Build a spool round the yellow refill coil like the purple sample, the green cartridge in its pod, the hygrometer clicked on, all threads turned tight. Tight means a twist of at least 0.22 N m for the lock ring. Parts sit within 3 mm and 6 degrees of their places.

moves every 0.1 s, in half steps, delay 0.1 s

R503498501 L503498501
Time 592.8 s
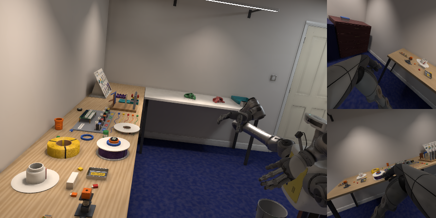C516 R617614598449557436415477547104t509490633i525612635m507613635r489613631e672637691 L621617467438565544549488586103t509510633i525388635m506387635r489387631e702621401

R503496501 L503496501
R503490501e500494500 L503490501e500490500
R503482501e500484500 L503480501e500482500
R503474501e500476500 L503472501e500472500
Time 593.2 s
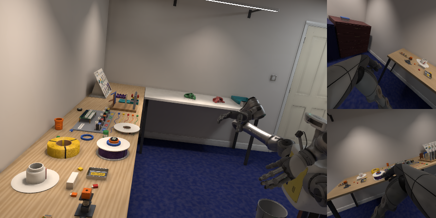C516 R617612598449557436415477547104t509490633i525612635m507613635r489613631e672636691 L621615467438565544549488586103t509510633i525388635m506387635r489387631e702620401

R503466501e500468500 L503466501e500466500
R503458501e499462498 L503458501e500460500
R503450501e496458497 L503450501e499454503
R503452501e496458497 L503452501e499456503
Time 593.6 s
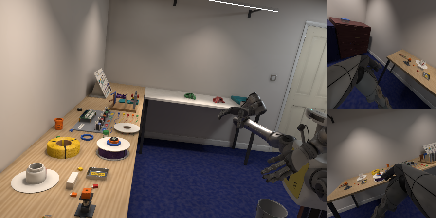C516 R617604598449557436415477547104t509490633i525612635m507613635r489613631e672629691 L621608467438565544549488586103t509510633i525388635m506387635r489387631e702613401

R503458501e499462498 L503458501e498460501
R503462501e500464500 L503460501e500460500
R503460501e500464500 L503460501e500458500
R503458501e500460500 L503458501e500458500
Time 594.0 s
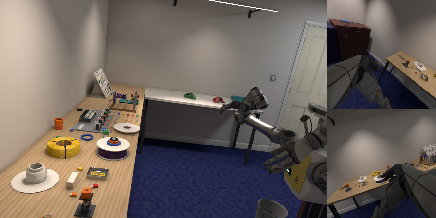C516 R617595598449557436415477547104t509490633i525612635m507613635r489613631e671620691 L621599467438565544549488586103t509510633i525388635m506387635r489387631e702604402

R501460502e500462500 L503458501e500460500
R501462502e500464500 L503460501e500460500
R503460501e500462500 L501458502e500458500
R503458501e499462498 L501458502e498458501
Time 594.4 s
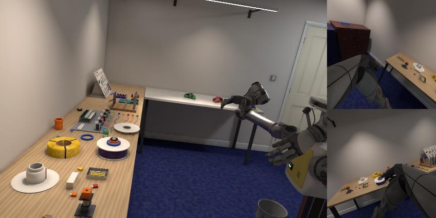C516 R617587598449557436415477547104t509490633i525612635m507613635r489613631e672612691 L621590467438565544549488586103t509510633i525388635m506387635r489387631e702596402

R503458501e497462499 L503460501e500460500
R503460501e500462500 L503460501e500460500
R503460501e500462500 L503460501e500460500
R503460501e500464500 L503458501e500460500
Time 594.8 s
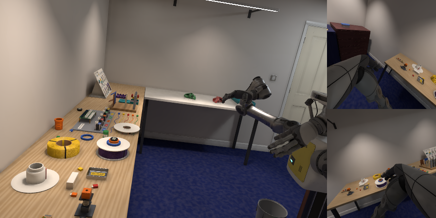C516 R617579598449557436415477547104t509490633i525612635m507613635r489613631e671603691 L621582467438565544549488586103t509510633i525388635m506387635r489387631e702587402

R503462501e500466500 L503462501e500462500
R503464501e500466500 L503462501e500462500
R503462501e500464500 L503460501e500462500
R503462501e500466500 L503464501e500462500
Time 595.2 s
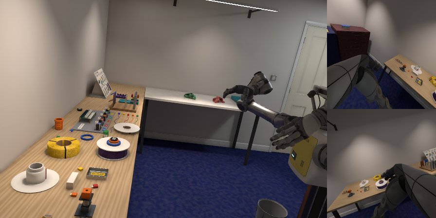C516 R617571598449557436415477547104t509490633i525612635m507613635r489613631e672596691 L620574467438565544549488586103t509510633i525388635m506387635r489387631e702579402

R503460501e497464499 L503460501e500460500
R503460501e497464499 L503458501e500460500
R503460501e500464500 L503460501e500462500
R503466501e500468500 L503466501e500466500
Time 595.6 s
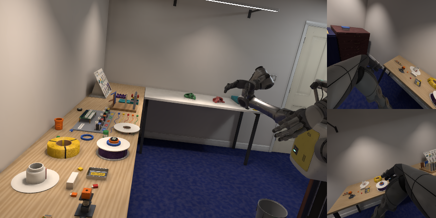C516 R617563598449557436415477547104t509490633i525612635m507613635r489613631e671587691 L621566467438565544549488586103t509510633i525388635m506387635r489387631e702571402

R503466501e500470500 L503466501e500466500
R503466501e498470501 L503466501e500466500
R503464501e498468501 L503464501e500462500
R503460501e500462500 L504460500e500458500
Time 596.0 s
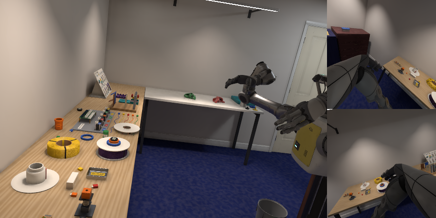C516 R617555598449557436415477547104t509490633i525612635m507613635r489613631e672580691 L620559467438565544549488586103t509510633i525388635m506387635r489387631e702564402

R504456500e500458500 L504456500e500456500
R504456500e500460500 L503456501e498456501
R503458501e500462500 L503456501e498456501
R501460502e500464500 L503460501e500458500
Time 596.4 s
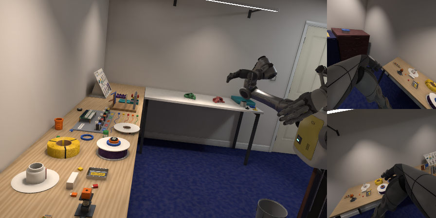C516 R617547598449557436415477547104t509490633i525612635m507613635r489613631e671571691 L621550467438565544549488586103t509510633i525388635m506387635r489387631e702556402

R503466501e501466502 L503466501e502460499
R504474500e501474502 L503472501e500468500
R505480502e501482502 L504480503e500478500
L503490501
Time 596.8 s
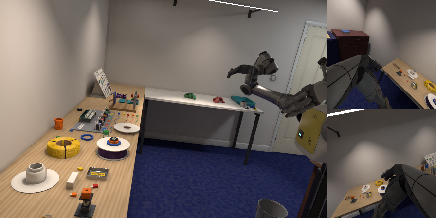C516 R617540598449557436415477547104t509490633i525612635m507613635r489613631e672564691 L621543467438565544549488586103t509510633i525388635m506387635r489387631e702548401

R501494502 L503494501
hold
hold
hold
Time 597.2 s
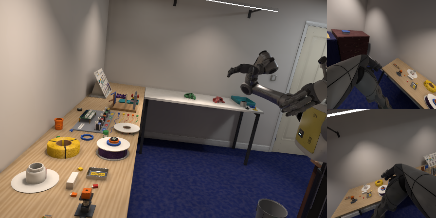C516 R617540598449557436415477547104t509490633i525612635m507613635r489613631e672563691 L621543467438565544549488586103t509510633i525388635m506387635r489387631e702547401

hold
Lr500504501
Lr499525499
Li501500500r499561478
Lr500563450
Lr502538445
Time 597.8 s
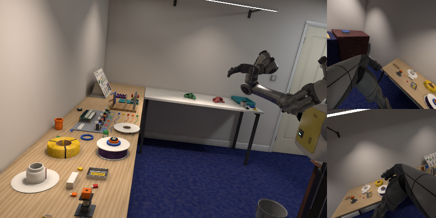C516 R617540598449557436415477547104t509490633i525612635m507613635r489613631e672563691 L621543467438565544549488586103t509510633i525388635m506387635r487435621e702547401

Lr502510464
Lr501499488
Lr500500496
Lr500500498
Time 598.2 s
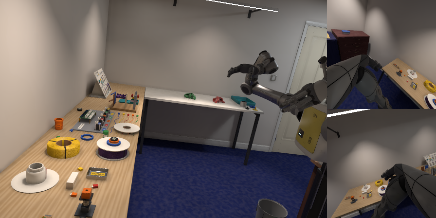C516 R617540598449557436415477547104t509490633i525612635m507613635r489613631e672563691 L621543467438565544549488586103t509510633i526388635m506387635r489457573e702547401

Rr500496501
Rr499475498
Ri501500500r499439478
Rr500438450
Rr502462445
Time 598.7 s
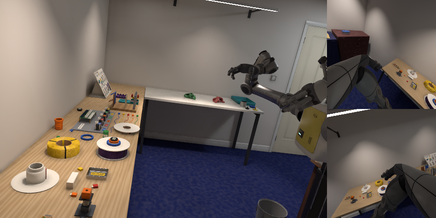C516 R617540598449557436415477547104t509490633i525612635m507613635r487565620e672563691 L621543467438565544549488586103t509510633i526388635m506387635r489457572e702547401

Rr502490464
hold
Rr500500496
hold
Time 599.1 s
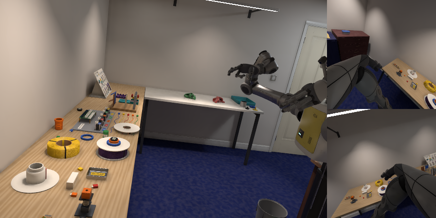C516 R617539598449557436415477547104t509490633i526612635m507613635r489543573e672563691 L621543467438565544549488586103t509510633i526388635m506387635r489457572e702547401

B503500500
B508501499
B513501499
B517502499
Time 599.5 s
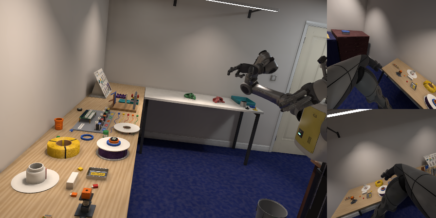C516 R616539598449557436415477547104t509490633i526612635m507613635r489543572e670563691 L619542467438565544549488586103t509510633i526388635m506387635r489457572e701547401

B522502499
B526503498
B530503497
B535504497
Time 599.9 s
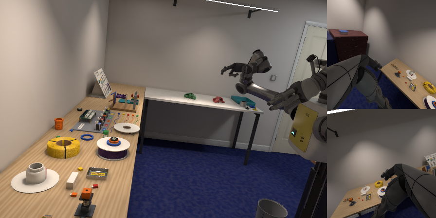C516 R605540599448557436415477548104t509490633i526612635m507613635r489543572e662563692 L608543468438565544549488586103t509510633i526388635m506387635r489457572e691547402

B539504497
B543504497
B546505497
B550505496
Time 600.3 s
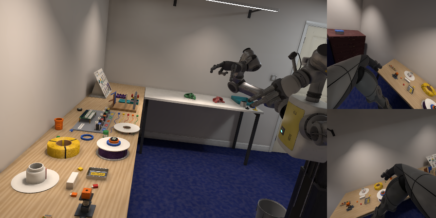C516 R589539600448557437416477549104t509490633i526612635m507613635r489543572e647563693 L590543470439565545550488586103t509510633i526388635m506387635r489457572e673547403

B553505496
B555506496
B558506496
B560506495
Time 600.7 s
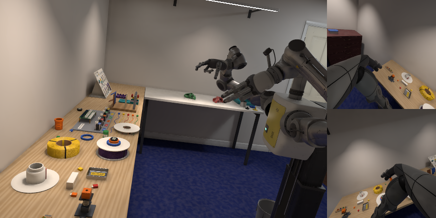C516 R567540603447557437416477549104t509490633i526612635m507613635r489543572e627563694 L567543472439565545551488585103t509510633i526388635m506387635r489457572e650547404

B562506495
B563507495
B565507495
B566507495
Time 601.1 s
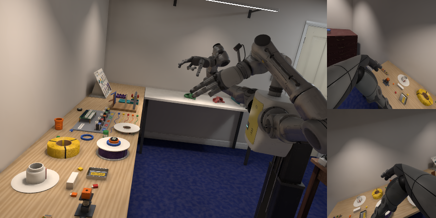C516 R544539605446557438417477551104t509490633i526612635m507613635r489543572e602563696 L542543474440565546552488584103t509510633i526388635m506387635r489457572e621547405

B566507495
B566507495
B566506495
B565506495
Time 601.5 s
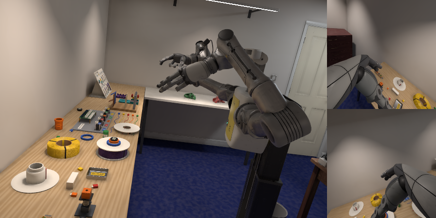C516 R517540608445557439418477552104t509490633i526612635m507613635r489543572e576563698 L513543478441565547553488584103t509510633i526388635m506387635r489457572e591547408

B564506495
B562507495
B561506496
B559506496
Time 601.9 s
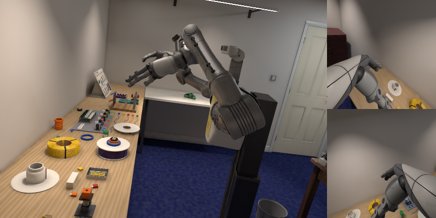C516 R487540613444557440418477553104t509490633i526612635m507613635r489543572e551563702 L481543482441565548555488583103t509510633i526388635m506387635r489457572e561547410

B558506496
B555506496
B551505496
B548505496
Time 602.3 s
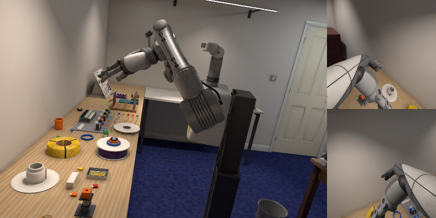C516 R463540616444557440419477554104t509490633i526612635m507613635r489543572e528563704 L456543486442565549556488582103t509510633i526388635m506387635r489457572e535547413

B545505496
B541504497
B537504497
B533503498
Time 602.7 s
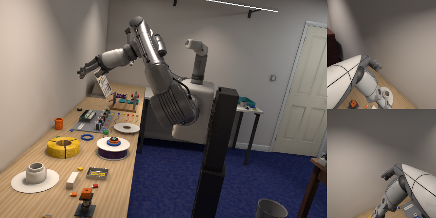C516 R445540619443557441420477555104t509490633i526612635m507613635r489543572e511563707 L437543489443565549557488582103t509510633i526388635m506387635r489457572e514547416

B529503498
B524502498
B519502498
B515502499
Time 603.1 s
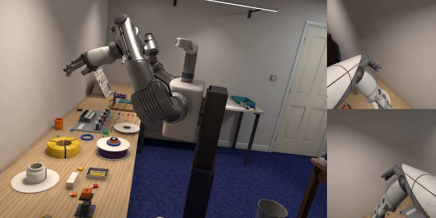C516 R435540621443557441420477555104t509490633i526612635m507613635r489543572e499563709 L426543491443565550557488581103t509510633i526388635m506387635r489457572e501547417

B511502500
hold
hold
hold
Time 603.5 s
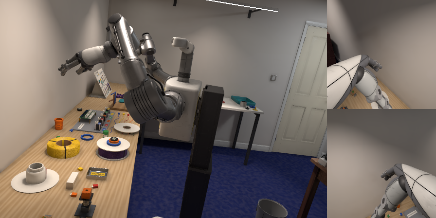C516 R430540622443557441420477555104t509490633i526612635m507613635r489543572e495563709 L421543491443565550557488581103t509510633i526388635m506387635r489457572e496547418

hold
hold
hold
hold
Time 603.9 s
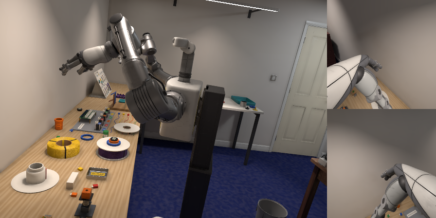C516 R431539622443557441420477555104t509490633i526612635m507613635r489543572e495563709 L421543491443565550557488581103t509510633i526388635m506387635r489457572e496547418

hold
hold
hold
L502500499
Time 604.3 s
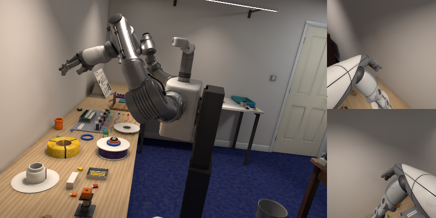C516 R431539622443557441420477555104t509490633i526612635m507613635r489543572e495563709 L421543491443565550557488581103t509510633i526388635m506387635r489457572e496547418

L497502495504498498500
L492508488507496497500
L488512484511494495500
L484518479514490493500e493524494
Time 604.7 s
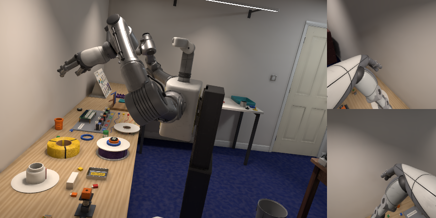C516 R431539622443557441420477555104t509490633i526612635m507613635r489543572e495563709 L420544490443565551555484582103t509510633i526388635m506387635r489457572e496548417

L478526473518488492500e489534494
L473534471521488488500e486542493
L469544471523488487500e486548493
L463552473526486485500e481548498
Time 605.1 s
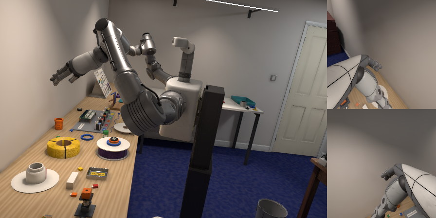C516 R431539622443557441420477555104t509490633i526612635m507613635r489543572e495563709 L414550484444561555547469583103t509510633i526388635m506387635r489457572e494555416

L459562477529486482500e474554501
L455572484529486477500e465558505
L451582494528486476500e456564510
L447590509530488475500e449566517
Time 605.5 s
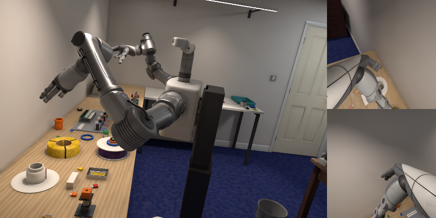C516 R431539622443557441420477555104t509490633i526612635m507613635r489543572e495563709 L405565480446557562532446578103t509510633i526388635m506387635r489457572e489568416

L447600527529490473500e444570522
L448606544526492470500e435568531
L448612564522494467500e426560539
L451612585519496465500e417554550
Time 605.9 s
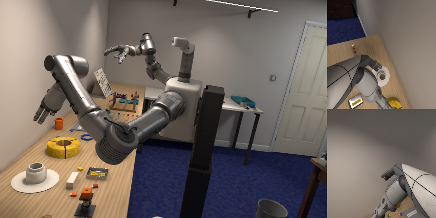C516 R431539622443557441420477556104t509490633i526612635m507613635r489543572e495563709 L393587487454554570513426566103t509510633i526388635m506387635r489457572e477582420

L458612604514500465500e412554561
L468610621508502465500e406546573
L479606634503504468500e406536582
L488600640495508469500e406524591
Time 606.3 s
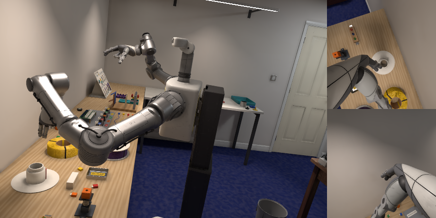C516 R431540622443557441420477556104t509490633i526612635m507613635r489543572e495563709 L384611510469558575493420559103t509510633i526388635m506387635r489457572e459593433

L500594641489510472500e407512599
L510588639483510477500e411500603
L517582631478510482500e417490610
L522574618471510485500e423478613
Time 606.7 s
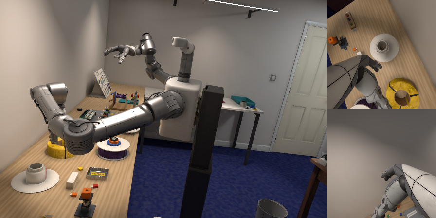C516 R431540622443557441420477556104t509490633i526612635m507613635r489543572e495563709 L385632539486569571482428567103t509510633i526388635m506387635r489457572e440596453

L523566602467510491500e432470614
L523558586465510496500e443466613
L521550568463508502500e452458609
L513542551461506507500e460452607
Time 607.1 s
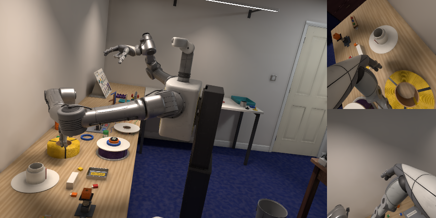C516 R431539622443557441420477556104t509490633i526612635m507613635r489543572e495563709 L389647560495585552483448584103t509510633i526388635m506387635r489457572e425590476

L505532535463506511500e470454600
L498522523465506514500e478454594
L491514513466504518500e483450592
L485506505467504520500e490454582
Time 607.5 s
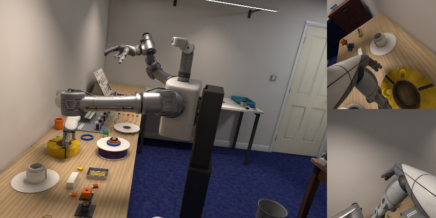C516 R431540622443557441420477556104t509490633i526612635m507613635r489543572e495562709 L389654566489595528491471595103t509510633i526388635m506387635r489457572e418580497

L481498498470504521500e495456573
L478492495474502521500e498462563
L478488495480500518500e499472555
L480484494483500515500e502474547
